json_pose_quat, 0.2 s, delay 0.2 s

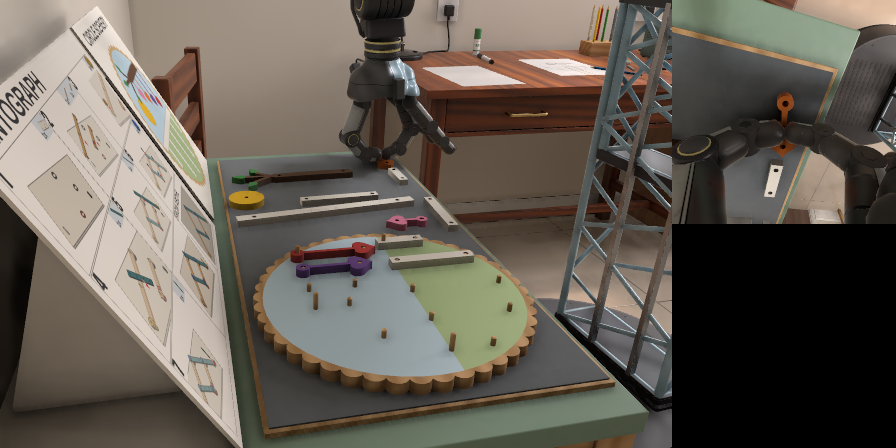R 479 -88 778, -5 -1 -100, -99 -10 5, 0, tips 0 -12 158, 30 124 157, 0 10 160, -30 122 159. Camera 882 869 1123, -29 -86 -42, -95 31 2
{"arm": {"position": [0.479, -0.088, 0.778], "rotation": [0.019, 0.742, -0.670, -0.014], "gripper": 0.000, "thumb": [0.000, -0.012, 0.158], "index": [0.030, 0.124, 0.157], "middle": [0.000, 0.010, 0.160], "ring": [-0.030, 0.122, 0.159]}}

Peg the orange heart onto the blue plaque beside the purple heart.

{"arm": {"position": [0.477, -0.088, 0.789], "thumb": [0.000, -0.011, 0.157], "index": [0.030, 0.115, 0.164], "middle": [0.000, 0.005, 0.159], "ring": [-0.030, 0.117, 0.163]}}
